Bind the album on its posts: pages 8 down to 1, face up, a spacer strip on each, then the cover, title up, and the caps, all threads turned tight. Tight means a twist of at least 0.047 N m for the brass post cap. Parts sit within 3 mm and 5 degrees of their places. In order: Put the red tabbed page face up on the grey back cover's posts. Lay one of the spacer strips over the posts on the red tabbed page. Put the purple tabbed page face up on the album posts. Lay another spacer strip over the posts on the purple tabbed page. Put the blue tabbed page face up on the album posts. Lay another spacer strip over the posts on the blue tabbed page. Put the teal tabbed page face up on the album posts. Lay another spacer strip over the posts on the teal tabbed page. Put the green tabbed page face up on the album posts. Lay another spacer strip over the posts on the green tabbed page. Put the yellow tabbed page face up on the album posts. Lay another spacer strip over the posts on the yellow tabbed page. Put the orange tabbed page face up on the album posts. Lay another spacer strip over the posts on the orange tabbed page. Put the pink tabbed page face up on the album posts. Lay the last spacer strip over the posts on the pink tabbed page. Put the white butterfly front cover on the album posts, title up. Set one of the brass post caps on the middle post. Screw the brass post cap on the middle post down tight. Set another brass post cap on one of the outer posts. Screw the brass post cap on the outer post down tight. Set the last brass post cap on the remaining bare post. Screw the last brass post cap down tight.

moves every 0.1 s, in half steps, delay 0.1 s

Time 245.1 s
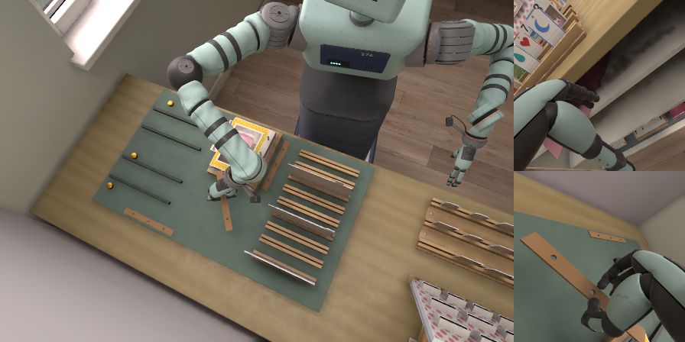C567 R455747334498600500401498485007t514525590i515553591m505537554e439679395 L634777361500600501526499597081t513510603i518411604m503410605e674730449

R553482581501540498500
R558482588499540497500e508476498
R558482591499538497500e508478498
R556486587501536498500e511486493
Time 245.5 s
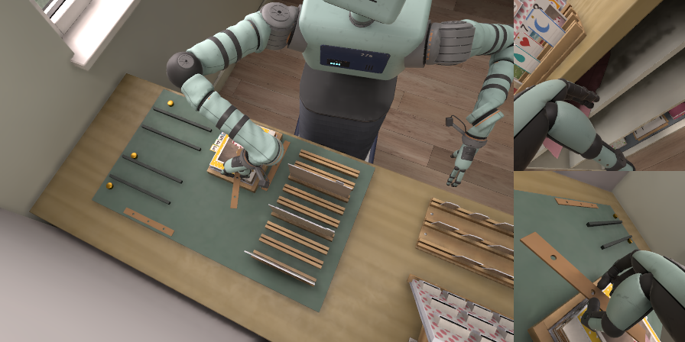C567 R466744351499600499401499515007t514525590i515553591m505537554e440675396 L634777361500600501526499597081t513510603i518411604m503410605e674730449

R553492581501534498500e508498491
R542496564501528498500
R529500547501520498500
R516502527501512498500
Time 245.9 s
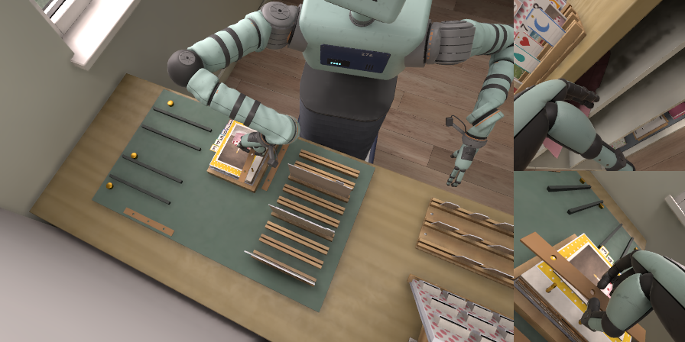C567 R477742367499600498408500538007t514525590i515553591m505537554e441674395 L634777361500600501526499597081t513510603i518411604m503410605e674730449

R508504514
hold
hold
hold
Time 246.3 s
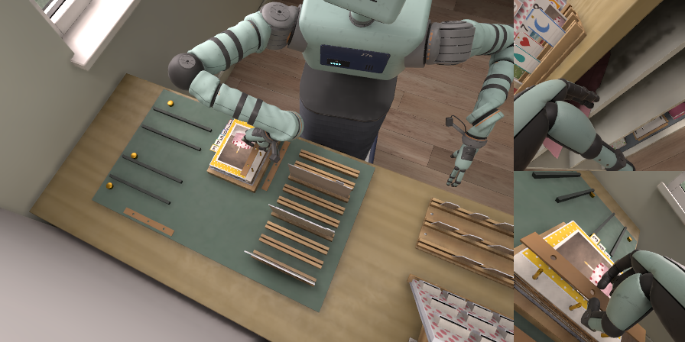C567 R479743371499600498410500543007t514525590i515553591m505537554e441675394 L634777361500600501526499597081t513510603i518411604m503410605e674730449

hold
hold
R499500502
hold
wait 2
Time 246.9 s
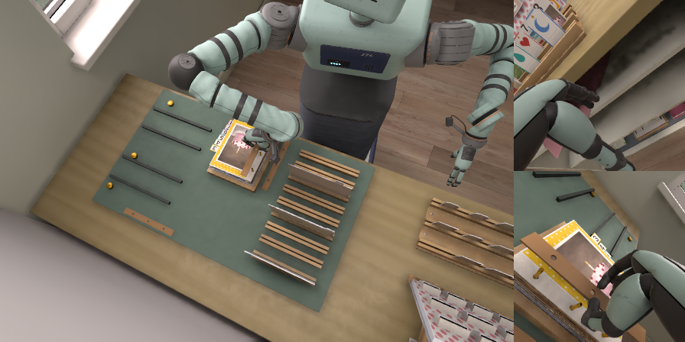C567 R479743371499600498410500543007t514525590i515553591m505537554e441675394 L634777361500600501526499597081t513510603i518411604m503410605e674730449

R504500500497500501500
R510504499494500501500
R513508499494500501500
R514510497494500501500
R508508498494500501500
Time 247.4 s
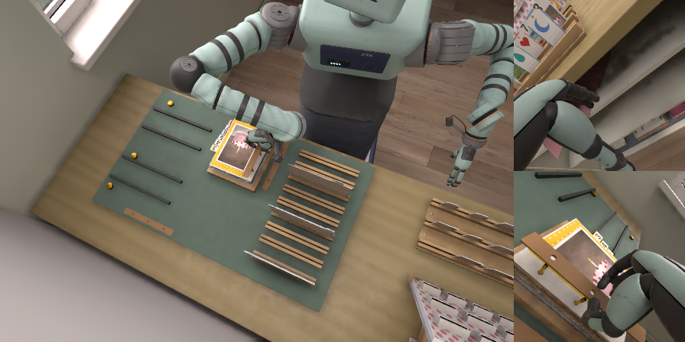C567 R481745370499600495410501543007t514525590i515553591m505537554e442677392 L634777361500600501526499597081t513510603i518411604m503410605e674730449

R502506501
R499504502
R499504502
R499504502
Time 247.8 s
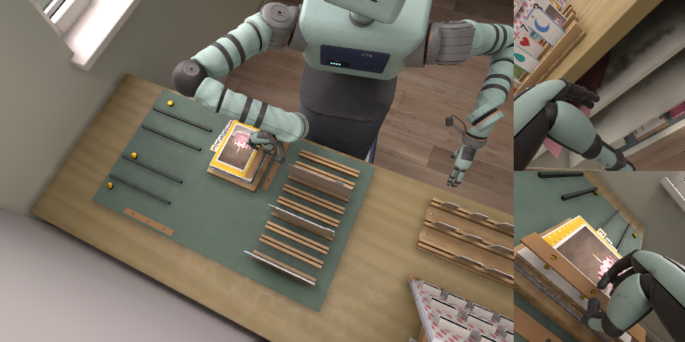C567 R482747370498600493410501543007t514525590i515553591m505537554e443678391 L634777361500600501526499597081t513510603i518411604m503410605e674730449

hold
hold
R501498503
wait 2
R499498502
R499500502
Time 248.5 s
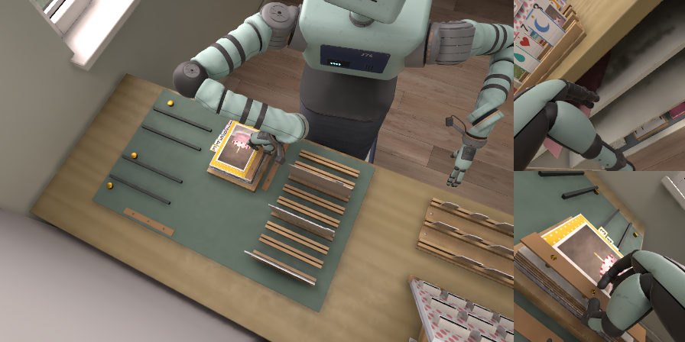C567 R482748370498600493410501543007t514525590i515553591m505537554e443679391 L634777361500600501526499597081t513510603i518411604m503410605e674730449

R499504502
R499508502
R501506503
R501504503
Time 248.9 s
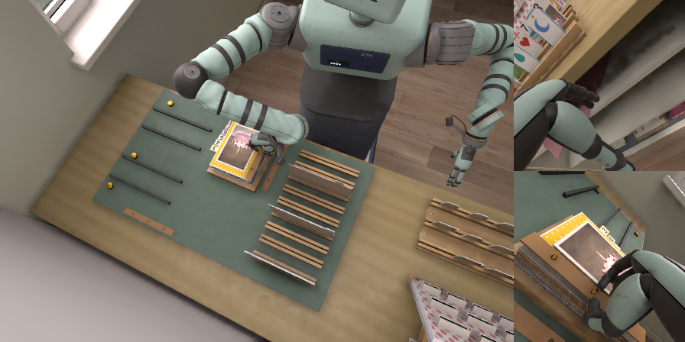C567 R482749370498600493410501543007t514525590i515553591m505537554e443680391 L634777361500600501526499597081t513510603i518411604m503410605e674730449

hold
hold
hold
R498500503500502500500
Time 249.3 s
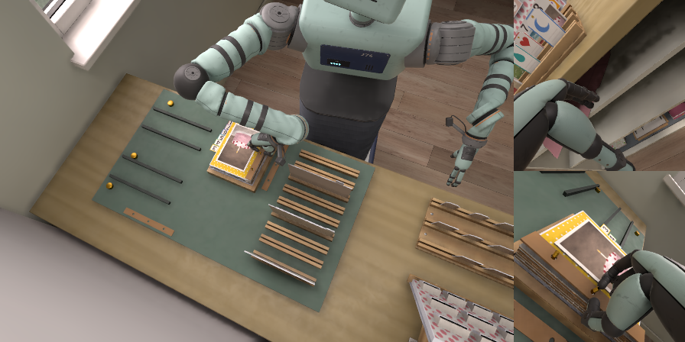C567 R482750370498600493410501543007t514525590i515553591m505537554e443681390 L634777361500600501526499597081t513510603i518411604m503410605e674730449

R498502503
R499504502
R499506502
hold
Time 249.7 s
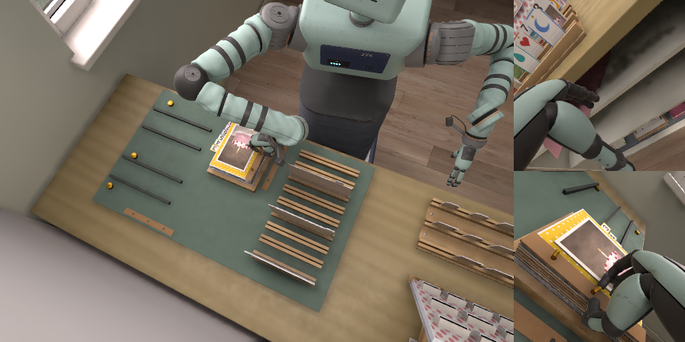C567 R482751370498600493410501544007t514525590i515553591m505537554e443681390 L634777361500600501526499597081t513510603i518411604m503410605e674730449

hold
R499498502
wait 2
Rt500501500i500499500
Rt500499500i500501500
Rt500498500i500502500
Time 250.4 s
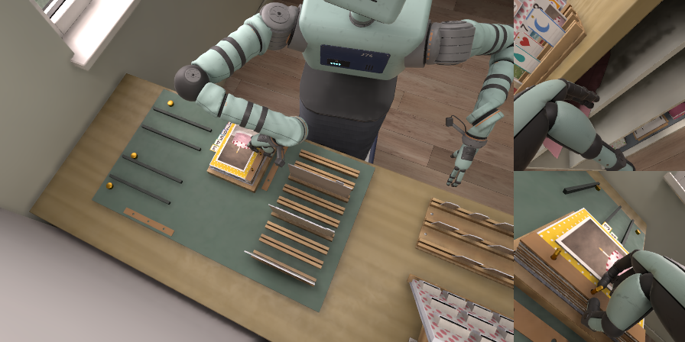C567 R482751370498600493410501544007t514525590i515553591m505537554e443682390 L634777361500600501526499597081t513510603i518411604m503410605e674730449

Rt500497500i500503500
Rt499495500i499505500m500500503
Ri499505500m500500505
Rt500497500m500500505
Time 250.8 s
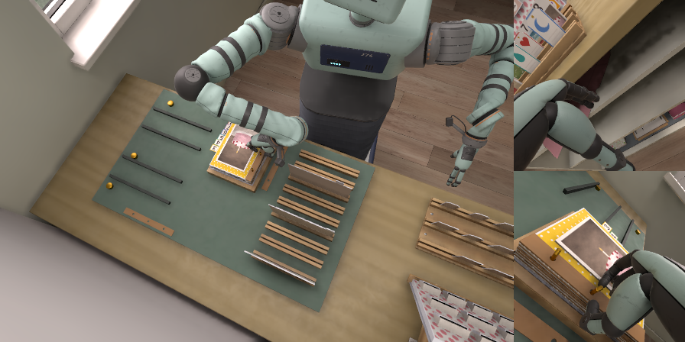C567 R482751370498600493410501544013t514521590i514557591m505537556e443682390 L634777361500600501526499597081t513510603i518411604m503410605e674730449

Rm500500505
hold
hold
R499490502
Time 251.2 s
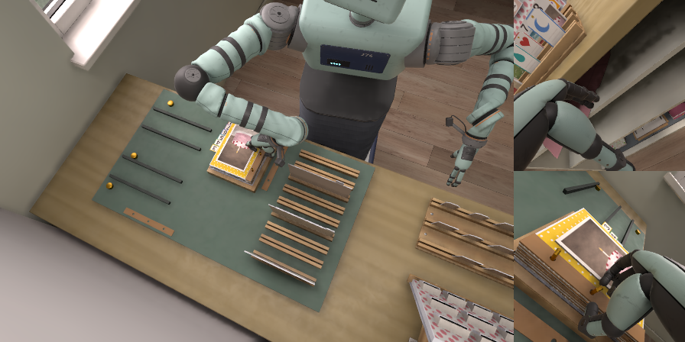C567 R482751370498600493410501544016t514519590i514560591m505537561e443682390 L634777361500600501526499597081t513510603i518411604m503410605e674730449

R499480502
R501466503
R501456503
R499462502
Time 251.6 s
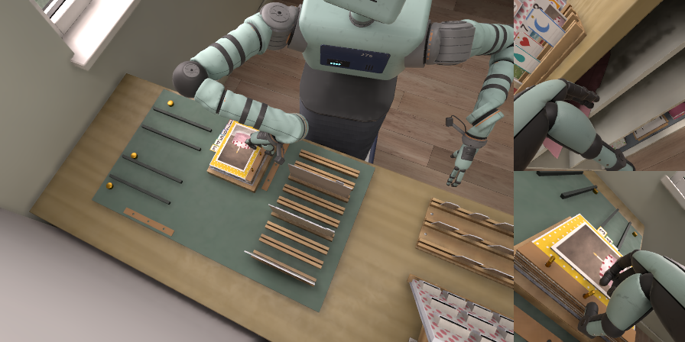C567 R482746370498600493410501544016t514519590i514560591m505537562e443679391 L634777361500600501526499597081t513510603i518411604m503410605e674730449

R499474502
R499486502m500500501
hold
hold
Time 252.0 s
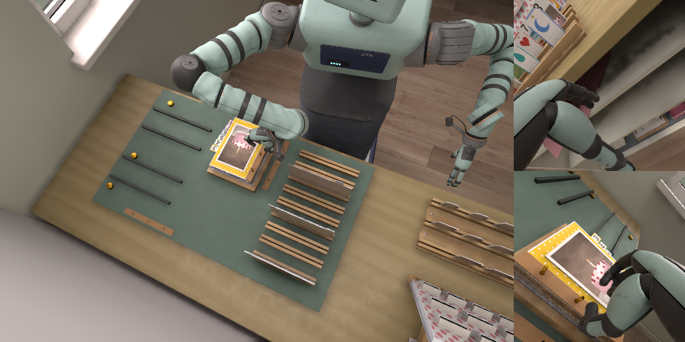C567 R482742370498600493410501544016t514519590i514560591m505537562e443675392 L634777361500600501526499597081t513510603i518411604m503410605e674730449

hold
R501498503t500498503i500503505m500500503
Rt500490511i500512512m499504519
Rt501479514i501522513m498523537
Rt501475510i503522508m498544537
Rt499481503i504516501m499544523
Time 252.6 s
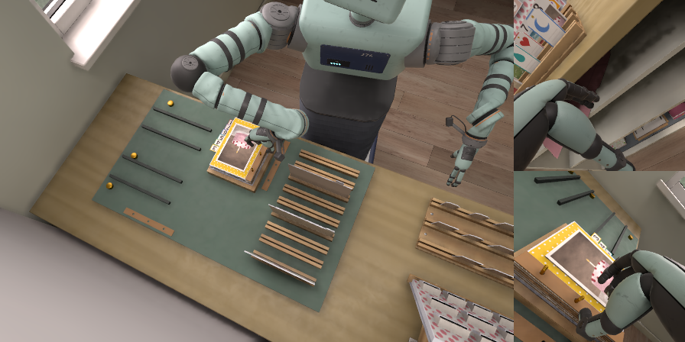C567 R482742370498600493410501544034t514510601i514573603m504540583e443675392 L634777361500600501526499597081t513510603i518411604m503410605e674730449

Rt498490499m500532507
Rt498495498m500517500
Rt499498499
hold
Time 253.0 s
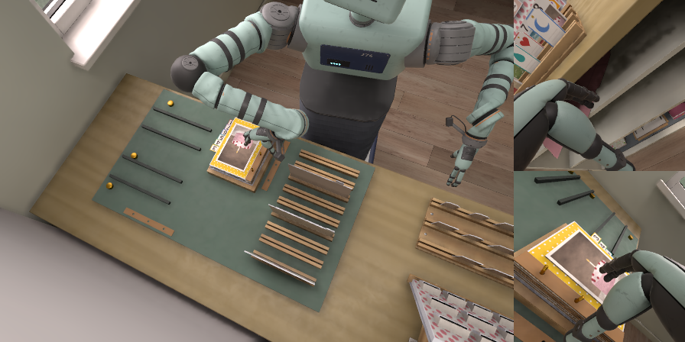C567 R482742370498600493410501544081t513491604i517589604m503586606e443675392 L634777361500600501526499597081t513510603i518411604m503410605e674730449

Rt500499500
hold
Rt500508501i500498501m500497500
R502494501500496500500t500514501i500492501m500491500
R504492498500492500500t500515501i500489501m500488500
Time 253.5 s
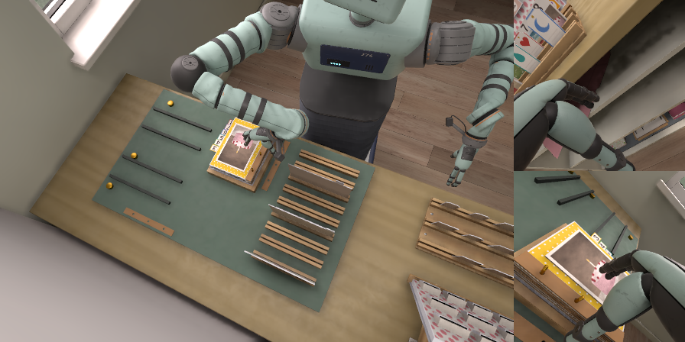C567 R482742370498600493410501543081t513494604i517588605m503588605e443675392 L634777361500600501526499597081t513510603i518411604m503410605e674730449

R509488494500486500500t500512500i500490500m500488500
R515482491500478500500t500513500i500494499m500488500
R520476487502470501500t500513500i500493499m500488500
R524472484502464501500t500514500i500490500m500488500
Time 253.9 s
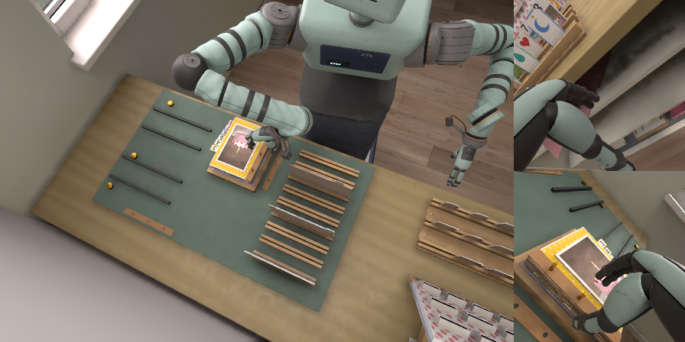C567 R484739368499600493405501531051t513510605i517575606m503573605e445672391 L634777361500600501526499597081t513510603i518411604m503410605e674730449

R525470483502462501500t500507500i500490500m500488500
R525470483502462501500i500489500m500489500
R525470483500462500500t500502500i500489500m500495500
R525470483500462500500t500503500i500494500m500497500e513482499
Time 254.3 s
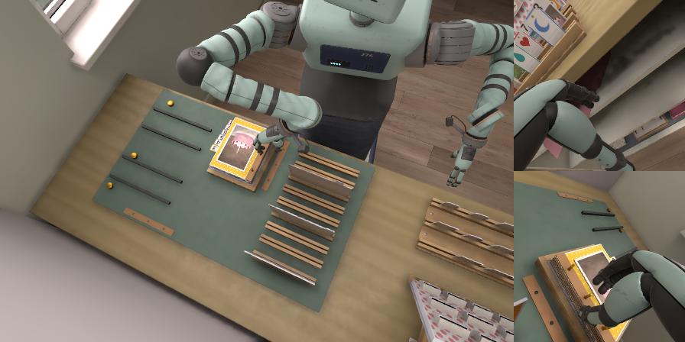C567 R490733363499600495400499502029t513519605i517563606m503559605e450665389 L634777361500600501526499597081t513510603i518411604m503410605e674730449

R525470483502462501500t500501500i500498500
R525472483501462503500t500505499i500497499m500497500
R525470483499462502500t500501500m500499500
R526470481500462500500i501499500
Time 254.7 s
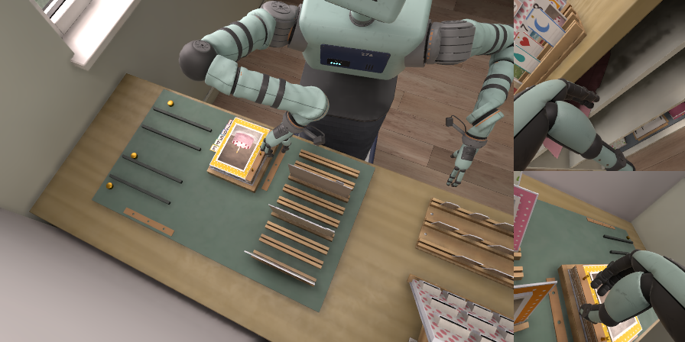C567 R496727359499600495404498473021t513523604i517557605m503556605e453660389 L634777361500600501526499597081t513510603i518411604m503410605e674730449

R526470481502462501500
R530472479502462501500
R535474475502462501500
R539476472500462500500
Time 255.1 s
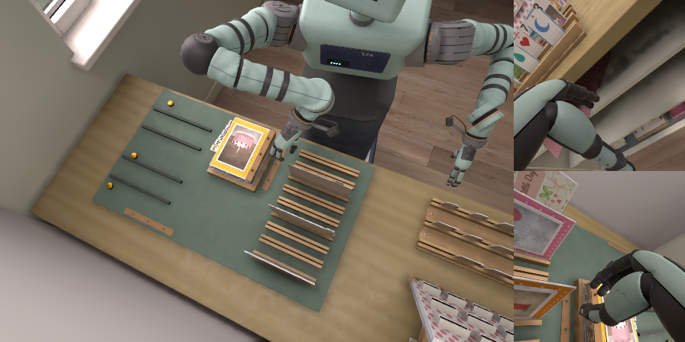C567 R503721354499600497416498446022t513522605i518557605m503556605e456656390 L634777361500600501526499597081t513510603i518411604m503410605e674730449

R544478468500460500500
R548480464500460500500
R550482463500462500500
R548482464502464501500
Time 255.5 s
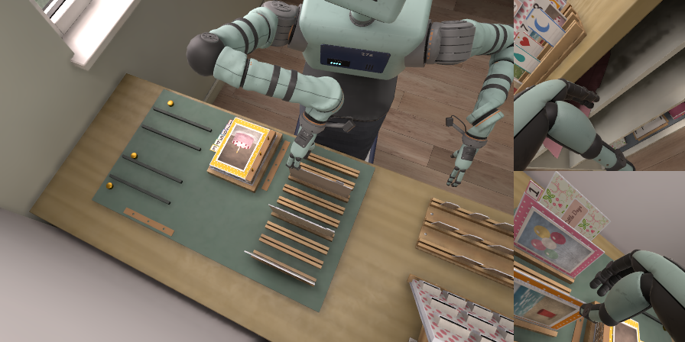C567 R513717346499600497436498424022t513522605i518557605m503556605e459654388 L634777361500600501526499597081t513510603i518411604m503410605e674730449

R543484470500468500500
R534486476500474500500
R521490485501484498500e505514489
R513492491499490497500
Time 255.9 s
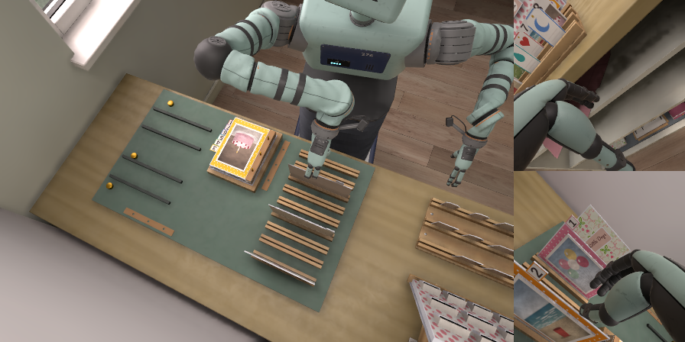C567 R522714340499600499454498411022t513522605i518557605m503556605e464654385 L634777361500600501526499597081t513510603i518411604m503410605e674730449

hold
hold
hold
hold
hold
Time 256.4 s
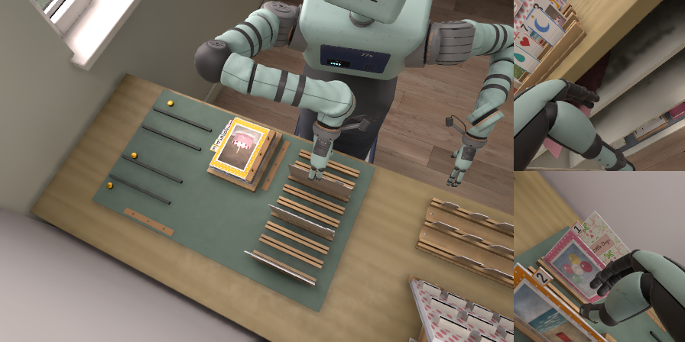C567 R523714339500600498457498410022t513522605i518557605m503556605e464656385 L634777361500600501526499597081t513510603i518411604m503410605e674730449

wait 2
R498504503t500502500i499498500m500499500
R500512504t500506498i499496499m500498499
R501526506t500502500i500498500m500499500
R502538508t500505499i500497499m500498499
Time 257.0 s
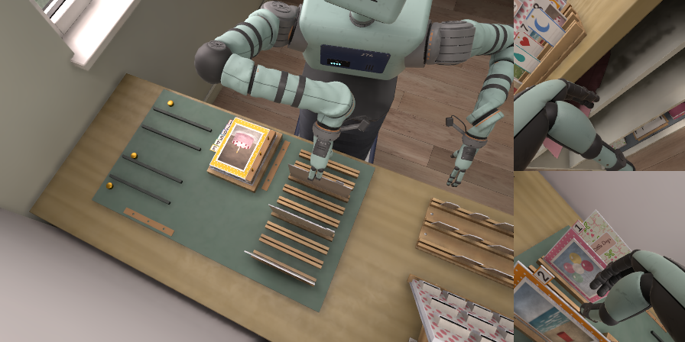C567 R523715339500600498457498410019t513524604i517555605m503556605e464657384 L634777361500600501526499597081t513510603i518411604m503410605e674730449

R502542508t500499500i501500500m500500501
R502542508500498500500t500504499i500497499m500498500
R500540507t500499500i500501500m500501500
R500534507t500503499i500498499m500499499
